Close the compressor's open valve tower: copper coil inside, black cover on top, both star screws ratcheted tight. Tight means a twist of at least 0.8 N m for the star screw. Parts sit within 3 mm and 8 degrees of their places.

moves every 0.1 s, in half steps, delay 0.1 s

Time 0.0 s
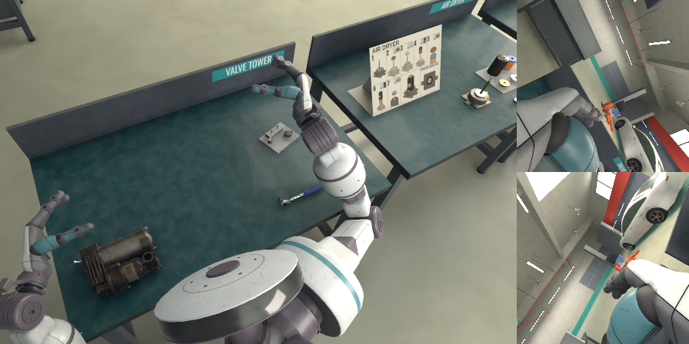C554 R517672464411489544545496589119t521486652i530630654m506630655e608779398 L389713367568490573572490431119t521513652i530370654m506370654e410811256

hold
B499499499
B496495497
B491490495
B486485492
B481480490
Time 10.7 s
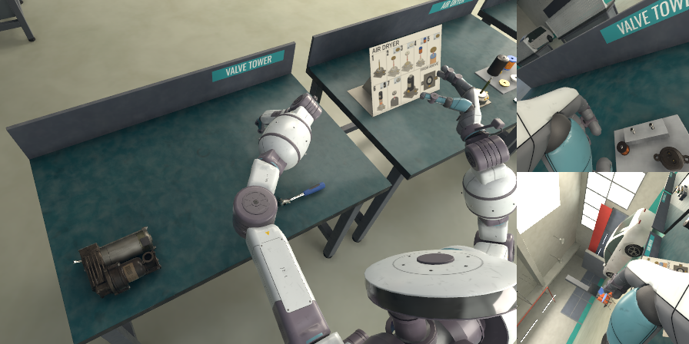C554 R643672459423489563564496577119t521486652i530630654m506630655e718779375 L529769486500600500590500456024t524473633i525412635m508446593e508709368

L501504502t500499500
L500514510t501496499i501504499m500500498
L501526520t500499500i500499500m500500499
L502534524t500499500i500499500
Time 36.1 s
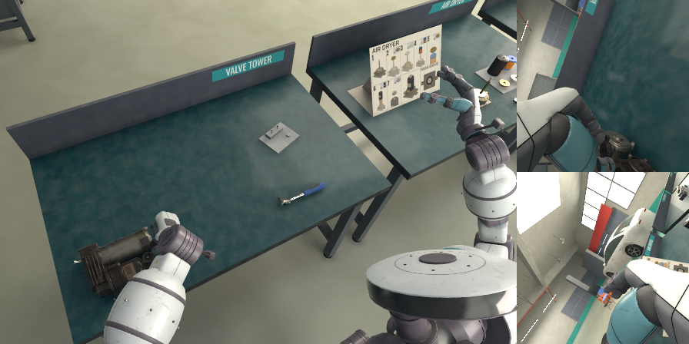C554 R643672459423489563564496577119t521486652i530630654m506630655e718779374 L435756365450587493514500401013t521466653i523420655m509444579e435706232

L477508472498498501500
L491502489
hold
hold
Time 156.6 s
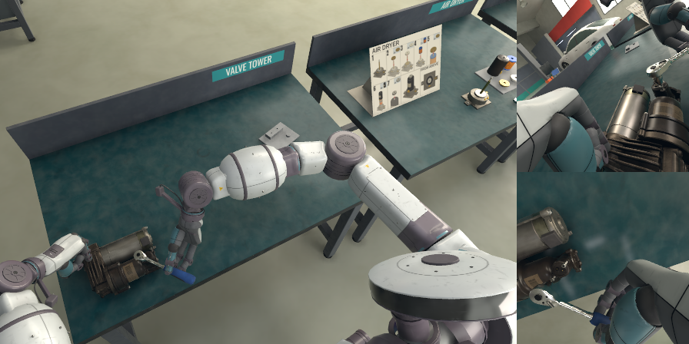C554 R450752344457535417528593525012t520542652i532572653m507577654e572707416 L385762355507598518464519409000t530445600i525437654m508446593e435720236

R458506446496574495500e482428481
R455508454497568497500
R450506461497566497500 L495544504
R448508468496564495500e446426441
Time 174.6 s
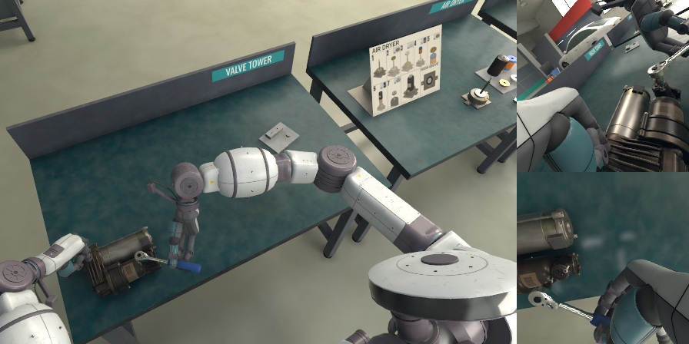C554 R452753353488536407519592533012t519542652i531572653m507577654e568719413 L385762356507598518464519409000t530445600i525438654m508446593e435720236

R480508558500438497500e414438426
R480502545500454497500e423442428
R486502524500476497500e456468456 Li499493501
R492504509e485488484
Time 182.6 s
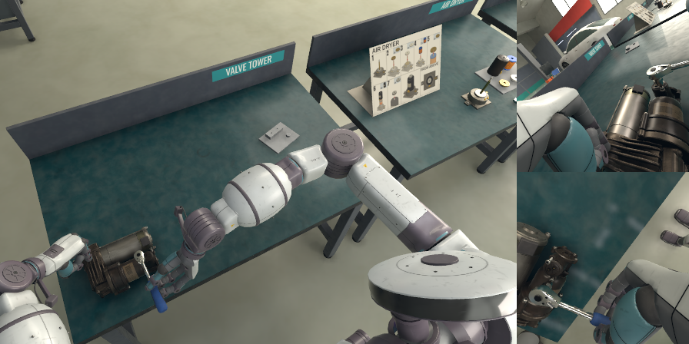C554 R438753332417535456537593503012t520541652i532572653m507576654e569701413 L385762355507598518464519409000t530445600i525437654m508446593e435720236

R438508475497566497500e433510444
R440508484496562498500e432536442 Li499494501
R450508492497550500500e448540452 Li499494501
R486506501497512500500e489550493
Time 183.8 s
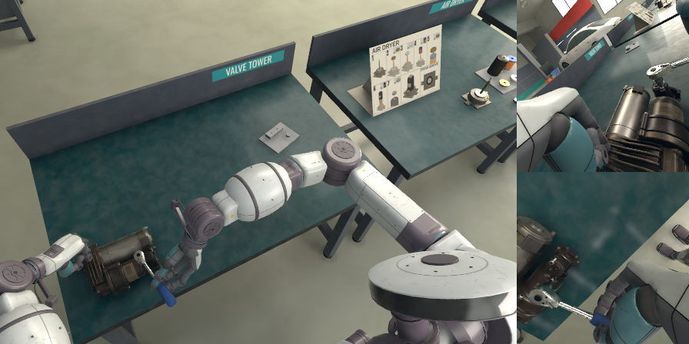C554 R445753337433536435536592514012t520541652i532572654m507576654e571713415 L385762355507598518464520409000t530445600i525437654m508446593e435720236

R523508572497422500500e495528494
R512508575499420498500
R501508574499422498500
R491510572499424498500e426480444
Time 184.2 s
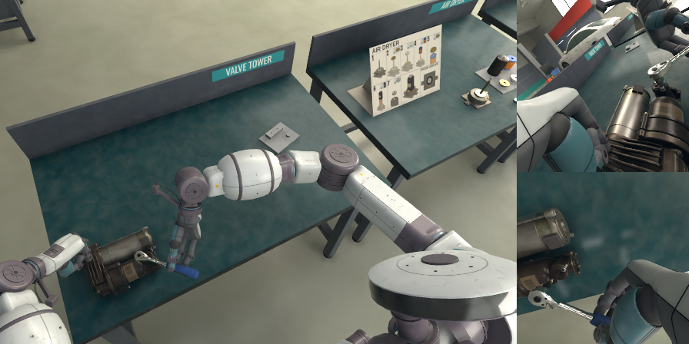C554 R452753350479536409522592531012t519541652i532572653m507576654e570719414 L385762356507598518464519409000t530445600i525438654m508446593e435720236

R484508565497430497500e415452430
R479506556500440497500e414438423
R481502536502460499500e432452436 Li499493501
R488502517500482497500e466476465 Li499493501
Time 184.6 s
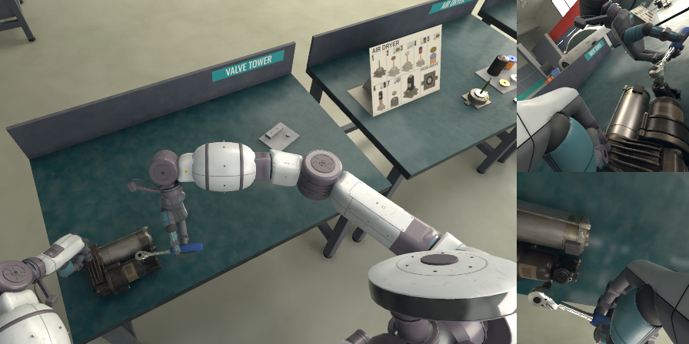C554 R452753362523535409506593537012t519541652i532571653m507576654e554711401 L385762356507598518464519409000t530445600i525437654m508446593e435720236

hold
hold
R496506501500502500500
R500506484502520499500
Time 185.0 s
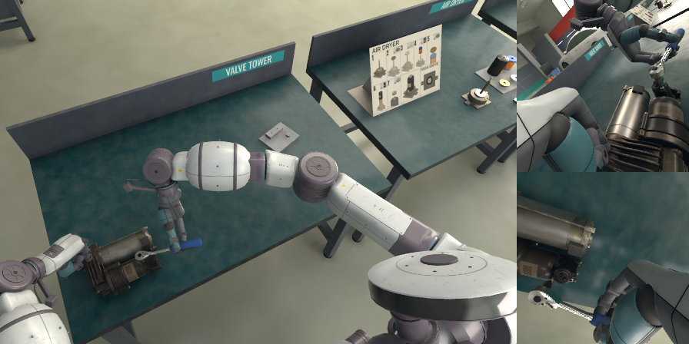C554 R452753363526535410505593537012t520541652i532571653m508576654e550709397 L385762356507598518464520409000t530445600i525437654m508446593e435720236

R506506467500542497500
R508508447499564498500
R504508435499576498500
R494504430497580497500e570486554 Li499493501
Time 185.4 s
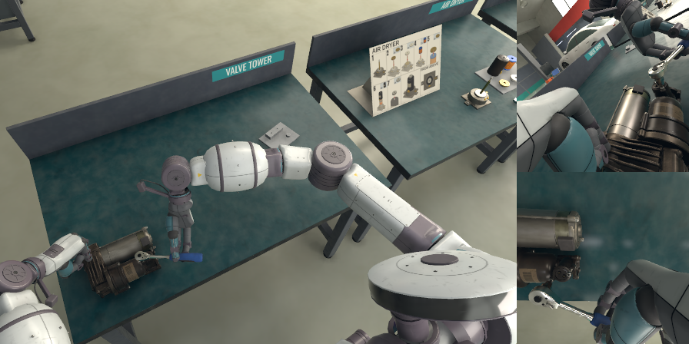C554 R453753354494535407517593534012t519541652i532571653m507576654e562710409 L385762356507598518464519409000t530445600i525438654m508446593e435720236

R481504430497580497500e548468533 Li499493501
R471504433497580497500e521452513
R463504440497576497500
R458506449497570497500
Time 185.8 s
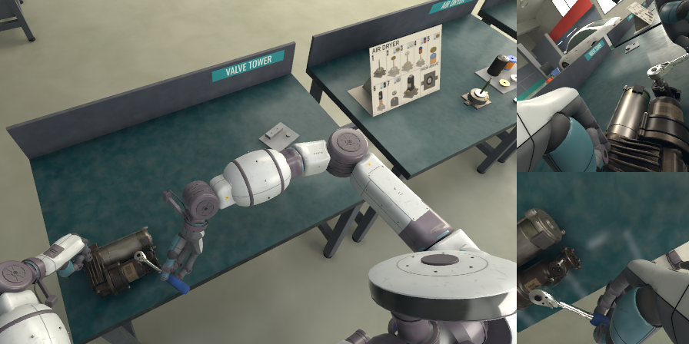C554 R447753340444535425532593519012t520541652i532572654m507576653e574705417 L385762355507598518464519409000t530445600i525437654m508446593e435720236

R455506457497566497500
R450506464497564497500
R446506469497564497500e442426439
R443508474499562496500e436470441
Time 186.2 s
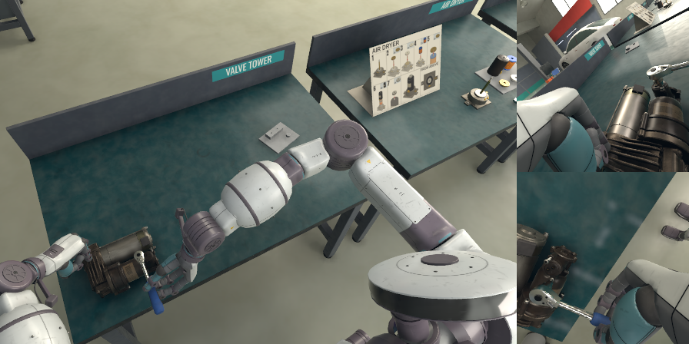C554 R437753332415534460537593501012t520541652i532572654m507576654e567688410 L385762355507598518464519409000t530445600i525437654m508446593e435720236

R444508482497560497500e436518447 Le501510502
R443508487499558498500e439542451 Li499494501
R458506496497542500500e456556469 Li499494501
R495508504497502500500e501580517
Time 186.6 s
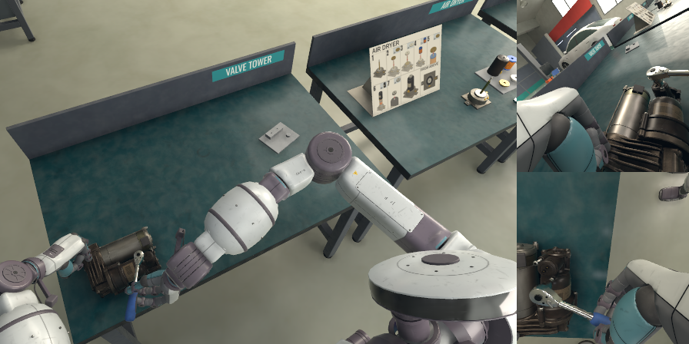C554 R426753329406535498535593486012t520541652i532572654m507576654e554688398 L385762355507598518464519409000t530445600i525437654m508446593e435720236

R530506514496464498500e541594557
R549504525497442500500e565576570 L497540505
R552506532497434500500 Li499494501
R550508539499430498500e571542558
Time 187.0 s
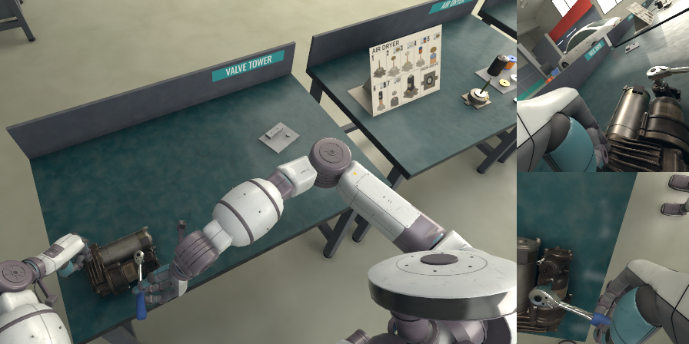C554 R434753330410535473537593496012t520541652i532572654m507576654e559703406 L385762356507598518464519409000t530445600i525438654m508446593e435720236

R545508546499430498500e561538546
R540508552497430500500e549544535 L497542503
R534506560496428498500
R529508567497424497500
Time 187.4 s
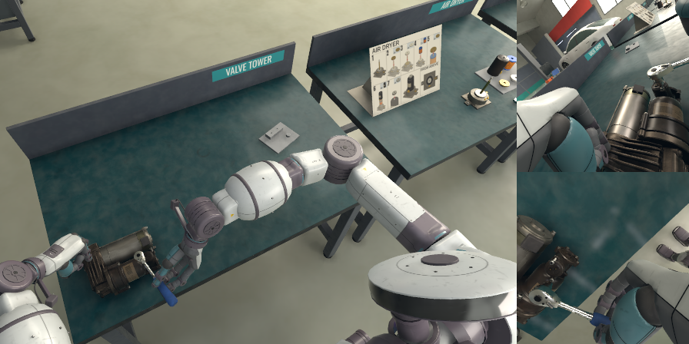C554 R445753337434535433535593514012t520541652i532571654m507576654e572711416 L385762355507598518464520409000t530445600i525437654m508446593e435720236

R521508573499420498500
R509508578499418498500
R498508579499418498500
R490508576499422498500
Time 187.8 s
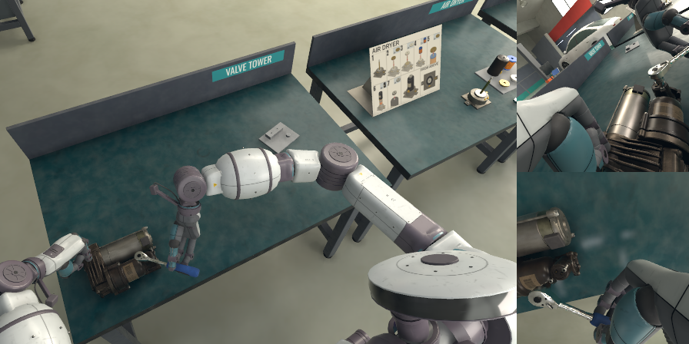C554 R452753351482536408522592532012t519541652i532571653m507576654e570718414 L385762356507598518464519409000t530445600i525438654m508446593e435720236

R482508564499432498500e411464426 Li499493501
R480506548499448498500e423462428 Li499493501
R490502513500488497500
R504506476500530497500 Li499493501
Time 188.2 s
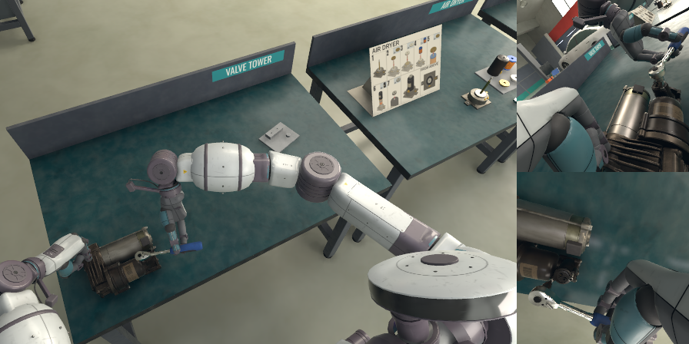C554 R452753362522535409507593537012t519541652i532571653m507576654e553713400 L385762355507598518464520409000t530445600i525437654m508446593e435720236

R508508450500560500500
R503506438499574498500
R494502430497580497500
R482504427497582497500
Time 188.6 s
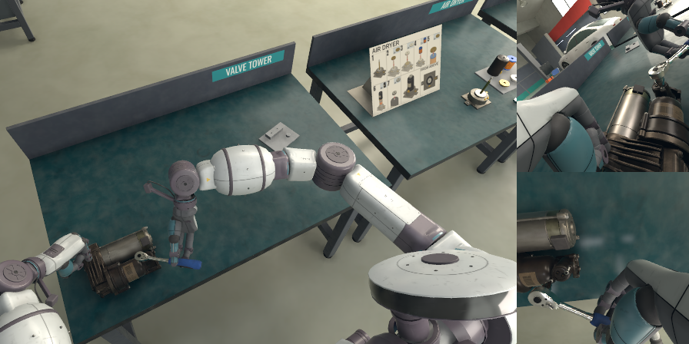C554 R452753351481536409522592531012t519541652i532571653m507576654e567715412 L385762356507598518464519409000t530446600i525438654m508446593e435720236

R473506432499580498500e526470520
R465504441496576498500e503452503 Li499493501
R458504449496572498500
R453506456497568497500
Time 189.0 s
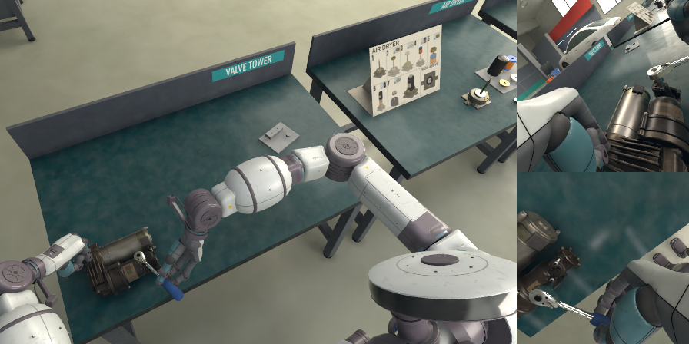C554 R445753337434535433535593514012t520541652i532572654m507576653e573710417 L385762355507598518464519409000t530445600i525437654m508446593e435720236

R448508462497566497500
R445508468497566497500e438444447
R440508474497568497500e432488442
R439506483497564497500e432528442
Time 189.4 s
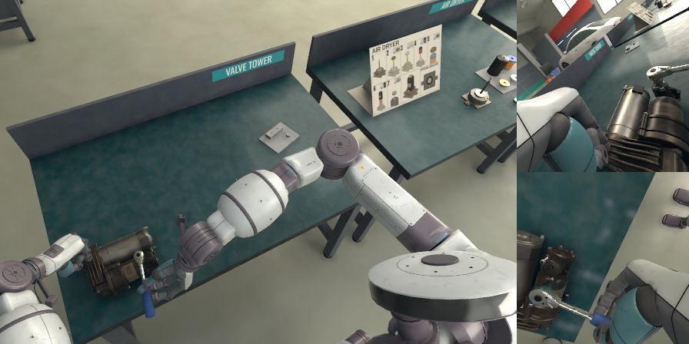C554 R434753330410535472537593496012t520541652i532572654m507576653e564696409 L385762355507598518464519409000t530445600i525437654m508446593e435720236

R443508490497558497500e437528443 L495544504
R472506500497528500500e469514471
R511508507497486500500e521510522 Li499493501
R541504518496452498500e558522558 L497542503
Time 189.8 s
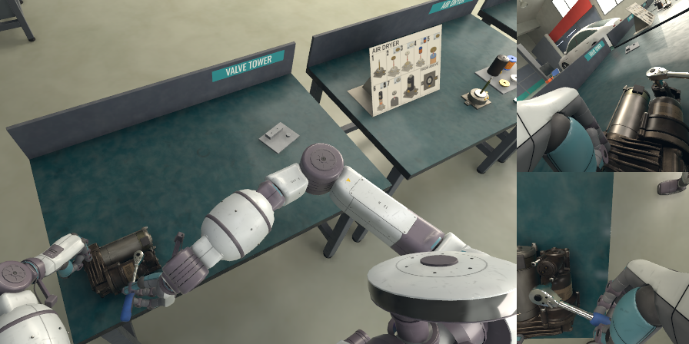C554 R426753329406535499534593486012t520541652i532572654m507576654e552700398 L385762355507598519464520409000t530445600i525437655m508446593e435720237

R551504528496438498500 Li499494501
R553508534497432500500e573540564 Li499494501
R549510540499430498500e568536555
R545508549499428498500e554544541 Li499494501
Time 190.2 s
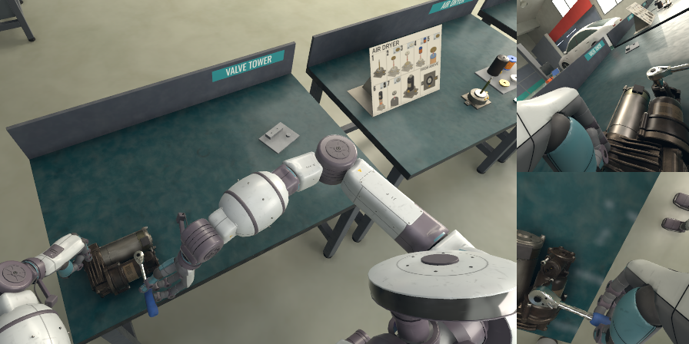C554 R438753332416535458537593502012t520541652i532572654m507576653e565705411 L385762355507598518464520409000t530445600i525437654m508446593e435720236

R537506555497428497500e540552527 L495542504i499494501
R531506560496428498500t510541481i498482492e520550512 Li499494501
R525508565499426498500
R516510570499424498500
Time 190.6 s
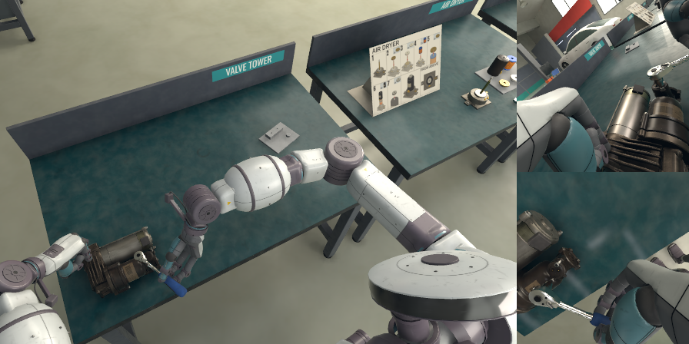C554 R448753341449535422532593521012t519541652i532571653m507576653e573714417 L385762356507598518464519409000t530445600i525438654m508446593e435720236

R507508575499422498500
R497508578499420498500
R486506574500422497500e410472429
R481506559500434497500e404454421
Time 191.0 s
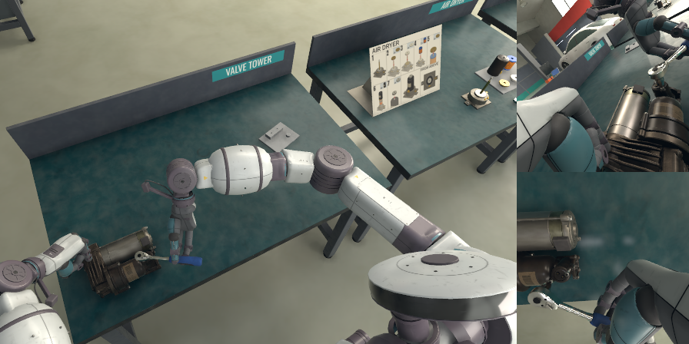C554 R453754356500535406515593535012t519541652i532571653m507576654e565717411 L385762356507598518464519409000t530445600i525438654m508446593e435720236

R482504535500460497500e439462441 L496542501
R496502498500504497500e500486503 Li499493501
R507506468500540497500e558516556
R508508450500562500500e584526574
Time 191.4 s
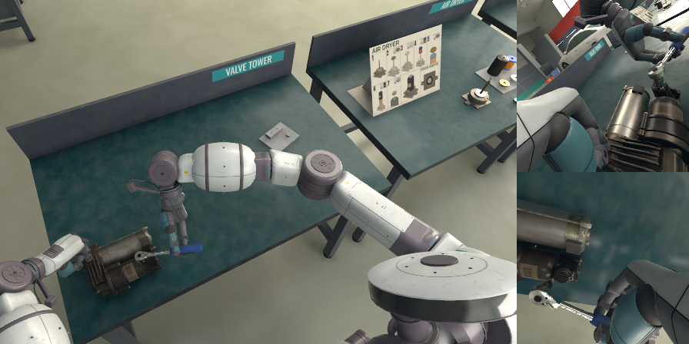C554 R452753360515535408510592537012t519541652i532571653m507576654e554711401 L385762355507598518464520409000t530445600i525437654m508446593e435720237

R502506439499572498500
R494502433497576497500
R481504430497578497500
R471504433497578497500 Li499493501
